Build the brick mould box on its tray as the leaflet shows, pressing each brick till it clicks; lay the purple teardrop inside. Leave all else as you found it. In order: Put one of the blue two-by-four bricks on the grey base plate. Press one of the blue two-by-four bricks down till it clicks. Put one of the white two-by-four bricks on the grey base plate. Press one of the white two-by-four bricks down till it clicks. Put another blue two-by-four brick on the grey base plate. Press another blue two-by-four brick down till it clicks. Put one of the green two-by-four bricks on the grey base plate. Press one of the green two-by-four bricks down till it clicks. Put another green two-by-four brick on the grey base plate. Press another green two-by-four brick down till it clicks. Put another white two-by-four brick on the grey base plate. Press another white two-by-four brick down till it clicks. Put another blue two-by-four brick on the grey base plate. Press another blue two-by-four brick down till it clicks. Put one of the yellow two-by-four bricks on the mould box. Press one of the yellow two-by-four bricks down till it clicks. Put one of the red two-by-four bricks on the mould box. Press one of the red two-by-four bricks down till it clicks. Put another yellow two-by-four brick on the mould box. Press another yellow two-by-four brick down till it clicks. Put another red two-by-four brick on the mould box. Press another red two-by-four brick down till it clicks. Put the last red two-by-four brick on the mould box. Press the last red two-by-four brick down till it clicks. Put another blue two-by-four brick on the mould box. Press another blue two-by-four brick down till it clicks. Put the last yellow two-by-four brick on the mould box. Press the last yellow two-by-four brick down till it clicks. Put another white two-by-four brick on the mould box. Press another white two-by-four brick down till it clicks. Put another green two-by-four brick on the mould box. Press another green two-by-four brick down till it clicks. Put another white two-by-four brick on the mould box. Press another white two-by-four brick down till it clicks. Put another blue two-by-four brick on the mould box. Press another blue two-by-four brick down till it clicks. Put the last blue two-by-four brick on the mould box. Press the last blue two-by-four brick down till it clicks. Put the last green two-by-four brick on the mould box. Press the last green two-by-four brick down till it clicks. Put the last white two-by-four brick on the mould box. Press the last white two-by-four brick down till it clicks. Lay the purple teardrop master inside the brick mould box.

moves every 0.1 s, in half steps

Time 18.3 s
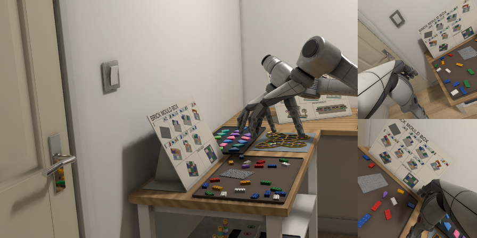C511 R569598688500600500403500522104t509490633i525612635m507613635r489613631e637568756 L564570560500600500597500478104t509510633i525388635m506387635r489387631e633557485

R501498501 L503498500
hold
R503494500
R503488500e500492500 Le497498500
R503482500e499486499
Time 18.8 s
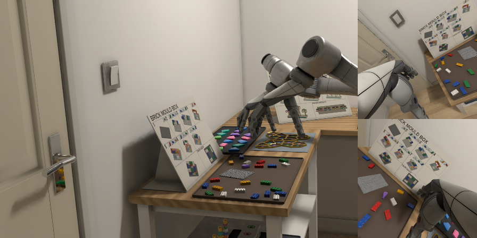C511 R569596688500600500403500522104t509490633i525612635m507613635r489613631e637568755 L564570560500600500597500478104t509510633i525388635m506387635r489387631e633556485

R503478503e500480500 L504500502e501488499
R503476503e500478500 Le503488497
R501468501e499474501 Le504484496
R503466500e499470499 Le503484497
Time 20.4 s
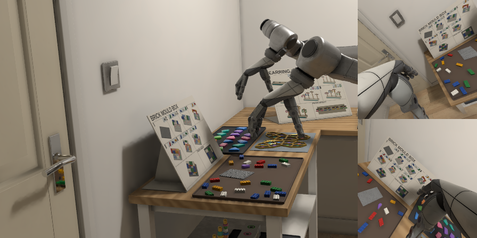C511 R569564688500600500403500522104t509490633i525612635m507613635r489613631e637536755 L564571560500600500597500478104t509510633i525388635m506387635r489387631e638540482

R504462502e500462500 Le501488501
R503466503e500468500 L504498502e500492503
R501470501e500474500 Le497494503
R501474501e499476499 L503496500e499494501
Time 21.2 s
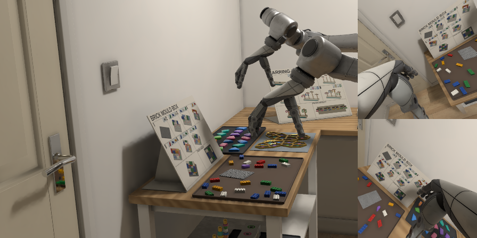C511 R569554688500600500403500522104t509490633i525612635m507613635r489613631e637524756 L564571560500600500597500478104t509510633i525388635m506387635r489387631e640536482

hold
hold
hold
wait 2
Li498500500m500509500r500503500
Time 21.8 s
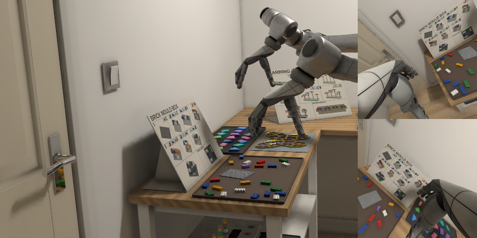C511 R569554688500600500403500522104t509490633i525612635m507613635r489613631e637525756 L564570560500600500597500478104t509510633i525388635m506388635r489387631e640536482

Li496500500m499532493r499526500
Li493500500m499556471r499558482
Li494500500m500551453r500563454
Li496500500m501530455r501539446
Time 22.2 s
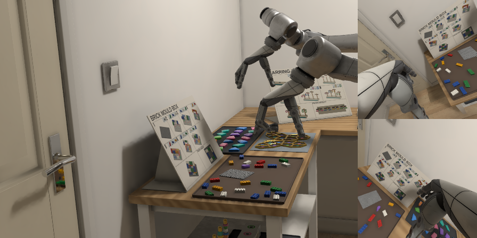C511 R569554688500600500403500522104t509490633i525612635m507613635r489613631e637525756 L564570560500600500597500478076t509510633i518388635m506448598r488453600e640536482

Lm501510474r502513463
Li499500500m501503490
Lr501500493
R506498506 L501496507t500496501i499502501
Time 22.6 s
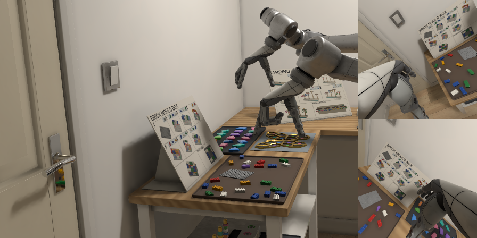C511 R569554688500600500403500522104t509490633i525612635m507613635r489613631e637525756 L564570560500600500597500478073t509510633i517388635m507453581r490457573e640536482

R514498523 L501496530t501493501i500506501
R524498543 L500494555t502490501i500509501
R538498569 L498492585500498500500t502490500i500510500
R549498586 L495490605t502491500i500510500
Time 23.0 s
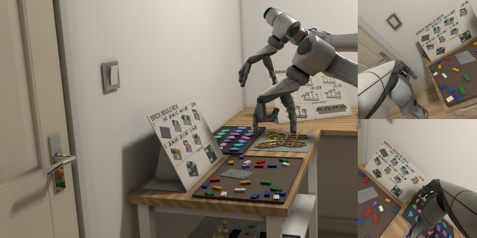C511 R574554698500600500403500522104t509490633i525612635m507613635r489613631e645524762 L563570572501600500598500478055t511498634i516400636m507453581r490456572e630541488

R554498595 L496492614t502491497i500510496
R554498595 L496494614t502491494i500511493
R554498592 L496496612500498500500t503490491i500510490
R554498592e606492545 L495498610t502490490i500510491
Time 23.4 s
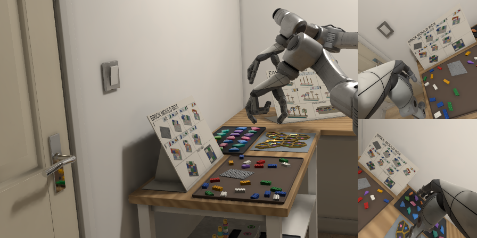C511 R585554717500600500403500522104t509490633i525612635m507613635r489613631e666522774 L562569596501600500598499479035t513485627i516415627m507453581r490456572e609550507

R554498592 L495502610501498501500t502490494i500509495
R552498592 L495504610t502491497i501510498
R553498590 L496508609500498500500t501493499i501505500e439510607
R553498590 L496510609i501505500e444486598
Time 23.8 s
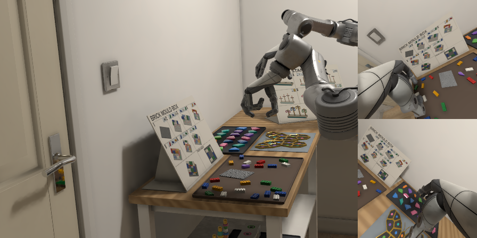C511 R596554737500600500402500522104t509490633i525612635m507613635r489613631e689516780 L561571619501600499598499481020t515475622i517425624m507453581r490456572e595554529

R553498590 L496514609501498501500t500497500i500503500e451478594
R550498587 L495514607t501496500i500503500e458470587
R542498570 L495520605501498501500t500498499i501508498m500500498r500500499e467482593
R530496549 L493524603t500499500i500501500m500499500r499500500e476498597
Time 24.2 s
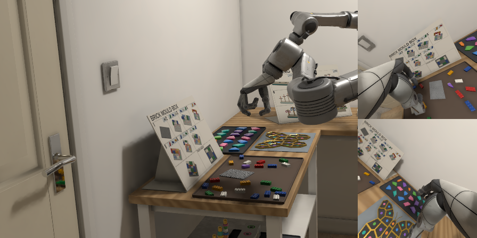C511 R606554753500600500402500522104t509490633i525612635m507613635r489613631e710504779 L560574642500600499598500482014t516472622i518431623m507453579r490456571e586548549

R515498522 L492532602t500498500i500501500e486514599
R506498506 L492538602t500499501i499497501m500500501e493518597
L493544597503498500500e499518595
L495548596r501500500
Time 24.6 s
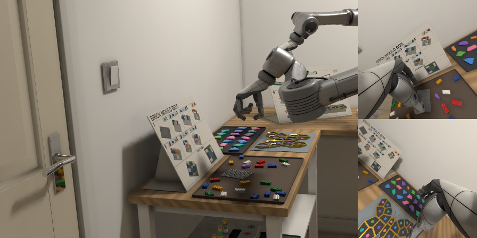C511 R606554755500600500403500522104t509490633i525612635m507613635r489613631e714501778 L558583663501600499599499483014t516471622i518429624m507453580r489456571e585551569

L496554592
L497562586501498501500
L495572579
L494580572e522528570
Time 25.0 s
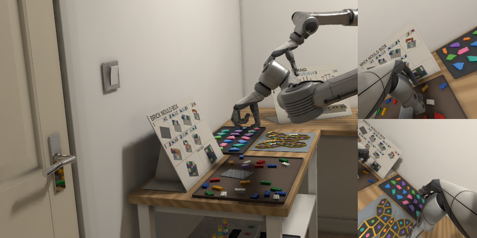C511 R607554755500600500403500522104t509490633i525612635m507613635r489613631e714501778 L557596682501600498599499484014t516471622i518429624m507453580r490456571e588556587

L496584559504498502500e524530557
L496580548e526530550
L499568531
L500550517
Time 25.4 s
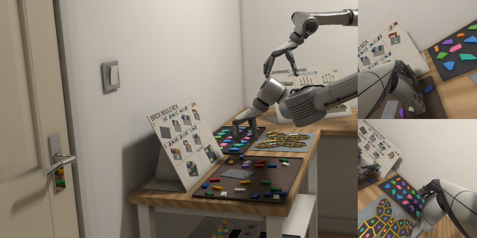C511 R607554755500600500403500522104t509490633i525612635m507613635r489613631e714501778 L557611692500600499599500485014t516471622i518429624m507453580r490456571e593561598

L500528506
hold
hold
hold
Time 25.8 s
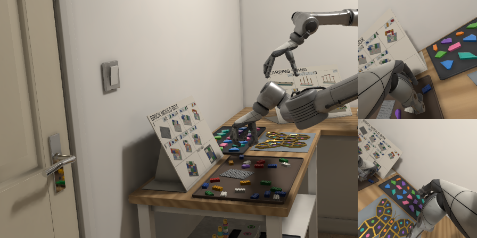C511 R607554755500600500403500522104t509490633i525612635m507613635r489613631e714501778 L557614692500600500599500485014t516471622i518429624m507453580r490456571e594563599

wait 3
R504498496 L502496496
L503496494
R503496494
hold
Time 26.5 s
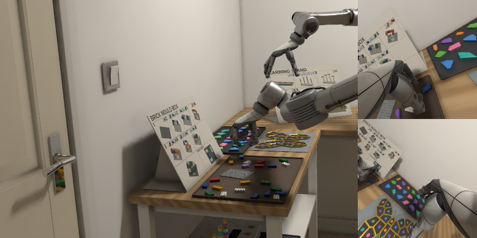C511 R607554755500600500403500522104t509490633i525612635m507613635r489613631e714501778 L557614692500600500599500485014t516471622i518429624m507453580r490456571e594563598

hold
L500500500
L494510508
L488522517
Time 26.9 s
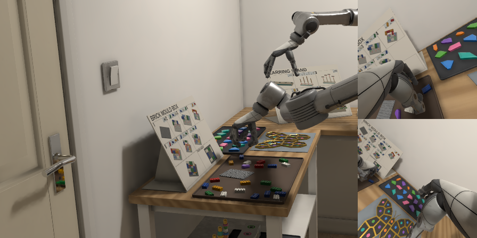C511 R607554755500600500403500522104t509490633i525612635m507613635r489613631e714501778 L556615693500600500599500485014t516471622i518428624m507453580r490456571e594563599

L490530518500500500500
L493530513
R503498497 L498526504
L500518497
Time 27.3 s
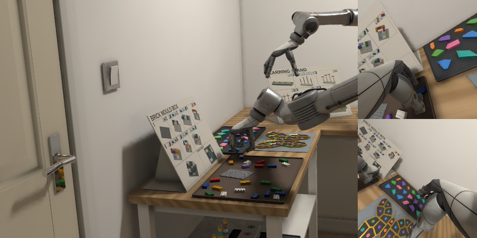C511 R607554755500600500403500522104t509490633i525612635m507613635r489613631e714501778 L554621696500600500599500485014t516471622i518429624m507453580r490456571e597565603

L502510496
L501506499
L501502499
hold
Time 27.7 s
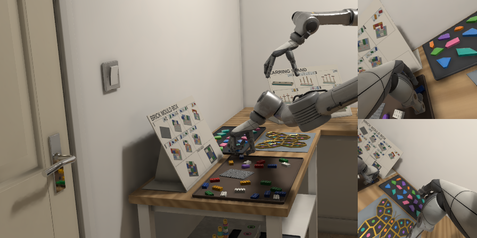C511 R607554755500600500403500522104t509490633i525612635m507613635r489613631e714501778 L554623696500600500599500485014t516471622i518429624m507453580r490456571e597566604

hold
hold
hold
L501502499
L501504499
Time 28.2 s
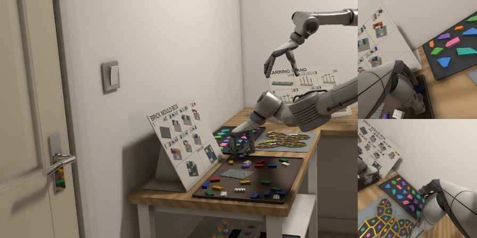C511 R607554755500600500403500522104t509490633i525612635m507613635r489613631e714501778 L554624696500600500599500485014t516471622i518429624m507453580r490456571e597566604

L503504497
L503502497
L503504497
L501504499
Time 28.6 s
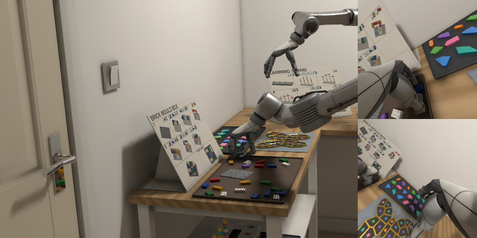C511 R607554755500600500403500522104t509490633i525612635m507613635r489613631e714501778 L554625696500600500599500485014t516471622i518429624m507453580r490456571e598567604

L501504499
L500504497
L502504496
L502504496
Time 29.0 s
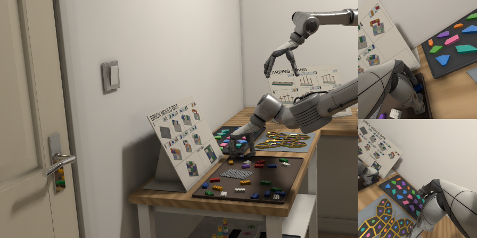C511 R607554755500600500403500522104t509490633i525612635m507613635r489613631e714501778 L554626696500600500599500485014t516471622i518429624m507453580r490456571e598567604

L501504499
L501504499
L503506497e498496507
L502508496i500499501
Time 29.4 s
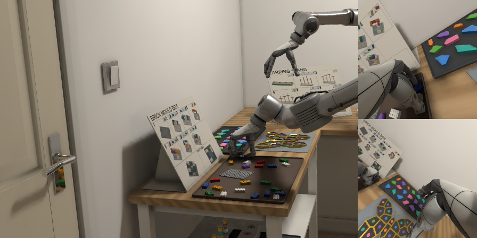C511 R607554755500600500403500522104t509490633i525612635m507613635r489613631e714501778 L554626696500600500599500485014t516471622i518429623m507453580r490456571e598567604

L500498497
Lt500499500
hold
Li499498501
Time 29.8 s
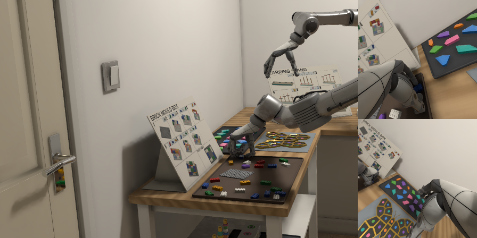C511 R607554755500600500403500522104t509490633i525612635m507613635r489613631e714501778 L554626696500600500599500485013t516470622i518429623m507453580r490456571e598567604

hold
hold
hold
L502494496
L500490494
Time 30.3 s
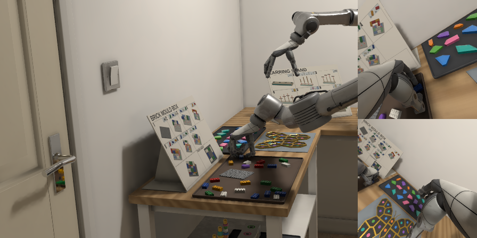C511 R607554755500600500403500522104t509490633i525612635m507613635r489613631e714501778 L554626696500600500599500485014t516470622i517428624m507453580r490456571e598567604

hold
L500494497i500501499
hold
hold
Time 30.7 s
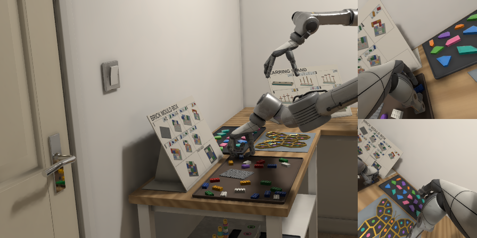C511 R607554755500600500403500522104t509490633i525612635m507613635r489613631e714501778 L554625695500600500599500485014t516470622i518428624m507453580r490456571e597566603

Lt500498500i500502500
Lt501495500i501505500
hold
Lt501495500i501505500
Lt501495500i500505500
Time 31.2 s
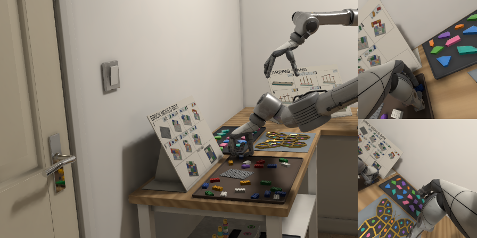C511 R607554755500600500403500522104t509490633i525612635m507613635r489613631e714501778 L554625695500600500599500485006t517465622i519433624m507453580r490456571e597566603

Lt500499500i500501500
Lt500496499i500504499m500500498r500500498
Lt500496499m500500496r500500497
Lr500500497
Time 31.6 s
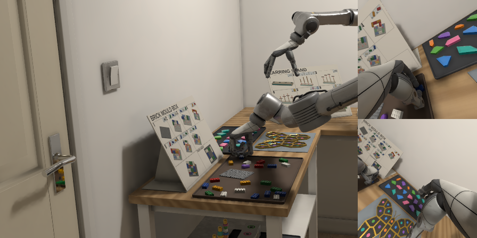C511 R607554755500600500403500522104t509490633i525612635m507613635r489613631e714501778 L554625695500600500599500485002t518462622i519436624m507453577r490456569e597566603

L503492497t500496499i500503499m500500497r500500497
L503486497m500500497r500500497
L500478497t500496499i501504499m500500497r500500497
L499468493m500500497r500499497
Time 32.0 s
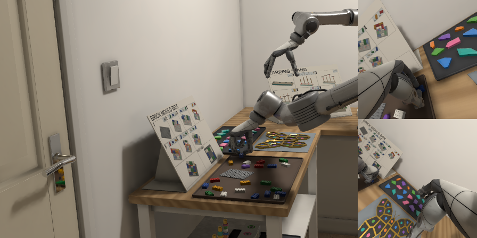C511 R607554755500600500403500522104t509490633i525612635m507613635r489613631e714501778 L554622695500600500599500485001t518462622i519436624m507453574r490456565e597566603

L495458477500506500500
L487452457501514501500
L475456430504518502500
L467466410504522502500
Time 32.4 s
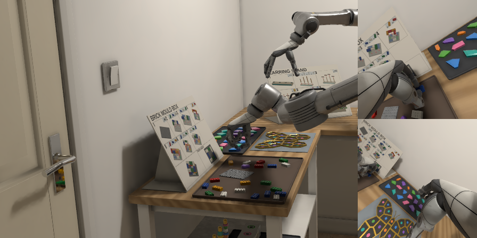C511 R607554755500600500403500522104t509490633i525612635m507613635r489613631e714501778 L550613685499600502597502476001t518462622i519436624m507453572r490455564e592563592

L464478399506522500500t500497499m500499500
L463490397506522500500i500503498
L463502397504522502500r500500501e494490390
L464510399504524502500m500500501e500486392
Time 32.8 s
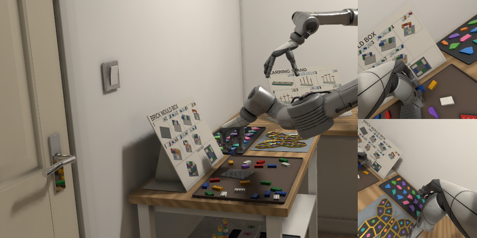C511 R607554755500600500403500522104t509490633i525612635m507613635r489613631e714501778 L542612665498600505592504460002t518462622i519436624m507452572r490455564e589562568

L467522404504522499500e508492404
L468530412504520499500t500496499e513498418
L476534434504516499500i500504499m500500499r499500499e513504444
L485532456503512500500e511506465
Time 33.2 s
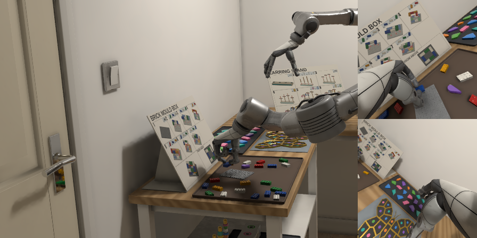C511 R607554755500600500403500522104t509490633i525612635m507613635r489613631e714501778 L536618649500600508585504448001t518462622i519436624m507452572r489455564e591561550

L495520477i501504498
hold
Lt500497499i500503499
Lm500500501r501500501
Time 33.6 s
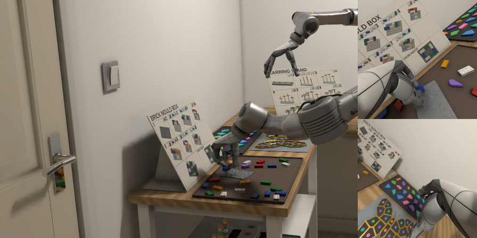C511 R607554755500600500403500522104t509490633i525612635m507613635r489613631e714501778 L535620648500600508584505447001t518462623i519436624m507452572r489455564e591561548

Li500503499
hold
Lt500498499i500502499m500500502r500500501
Lr500500502
L499498499t500499499i500501499m500500503
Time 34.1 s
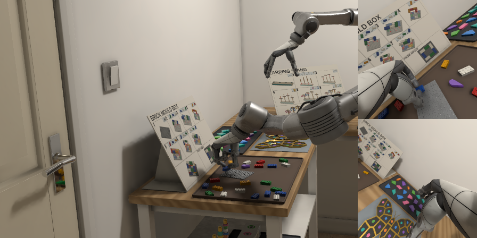C511 R607554755500600500403500522104t509490633i525612635m507613635r489613631e714501778 L535620648500600508585504447001t518462622i519436624m507453574r489455566e591561548

L494500500496502487500i500502499r500501502
L491502503493504476500t500498499
L493504504489504474500t500497499i501504498m500500499r499500500
L496510501488502478500t500496499m500500498r500499498
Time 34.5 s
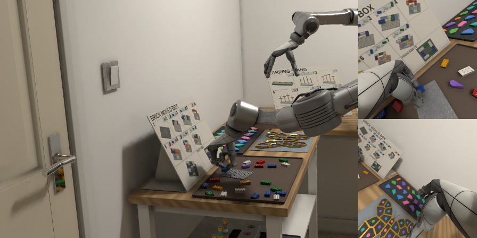C511 R607554755500600500403500522104t509490633i525612635m507613635r489613631e714501778 L534621648513599504583491445001t518462622i519436624m507453576r489456567e588556553

L497510500492500488500t500496499m500500497
L501508499t500496499r500499498
L503504497500500500500t500496499m500500498r500500498
L503504497
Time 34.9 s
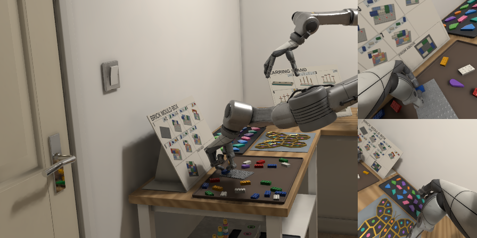C511 R607554755500600500403500522104t509490633i525612635m507613635r489613631e714501778 L534623648518598500583485446002t518462623i519437623m507453573r489455565e587555556

L504502496
L507502493
hold
L503500492
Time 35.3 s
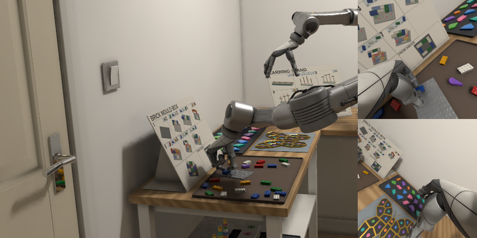C511 R607554755500600500403500522104t509490633i525612635m507613635r489613631e714501778 L535623648518598500583485446002t517462623i519437623m507453572r489455564e587555555

L502500490503500503500
L502500490504500507500
L504500493508500512500
L509500497512500516500
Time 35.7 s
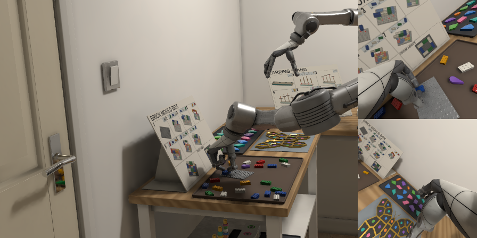C511 R607554755500600500403500522104t509490633i525612635m507613635r489613631e714501778 L534623647514599503583490445002t518462623i519436623m507453572r489455564e589557552

L507500499510500513500
hold
hold
hold
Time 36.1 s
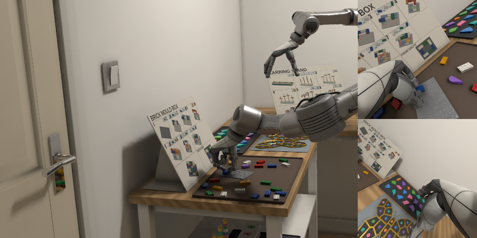C511 R607554755500600500403500522104t509490633i525612635m507613635r489613631e714501778 L535623647508599507583497445001t518462623i519436623m507453572r489455564e590560549

hold
hold
L506500497508498512500e512516486
L510498496516498523500
L513498493521498530500
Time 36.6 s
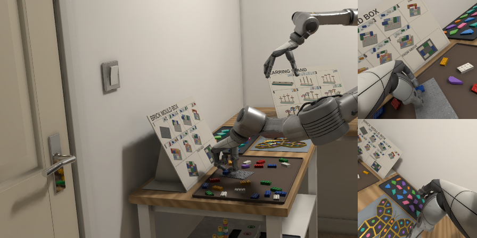C511 R607554755500600500403500522104t509490633i525612635m507613635r489613631e714501778 L535623647501599512584506446001t518462623i519436623m507453572r489455564e593563546

L511498495522496529500
L507498496515498519500
L504500499
L501502499
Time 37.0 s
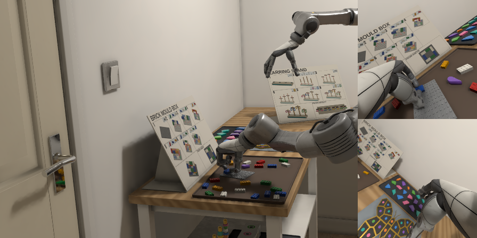C511 R607554755500600500403500522104t509490633i525612635m507613635r489613631e714501778 L536623647487597522582523448001t518462623i519436623m507453572r489455564e599572542

L501504499
L499502499
L496502501
L494502500
